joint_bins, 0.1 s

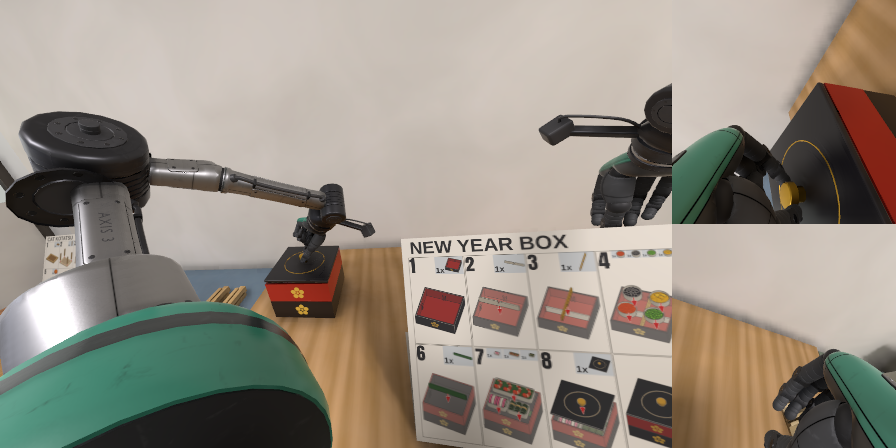R joints 120 -5 -93 49 81 -65 41, 657 136 237, 7 2 -100, 95 31 8, 18, tips 15 30 124, 20 63 125, 3 63 126, -13 63 122, -28 66 110. L joints 25 129 -31 120 70 -82 70, 314 596 145, -50 31 -81, -51 -86 -1, 9, tips 14 -32 124, 15 -66 125, 6 -45 62, -10 -43 56, -22 -42 51. Torso joints 187. Base. Head 57 17. Camera 141 80 448, 45 80 -39, 83 -54 -16

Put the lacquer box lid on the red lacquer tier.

128 128 128 128 128 128 128 48 128 128 128 128 128 128 128 128 128 128 128 128 128 128 128 130 127 127 127 130 130 126 0 128 128 128 128 128 128 128 128 128 128 128 128 128 128 128 128 128 128 128 128 128
